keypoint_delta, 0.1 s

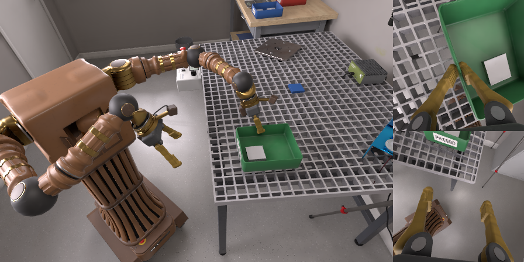R -108 539 459, 51 86 2, 4 0 -100, 100. L 195 658 639, 35 90 -25, -6 -24 -97, 2. Camera 732, -6 71 70, 100 8 0

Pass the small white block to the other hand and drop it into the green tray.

R500500500500500504500500495 L558508532503499504503497495
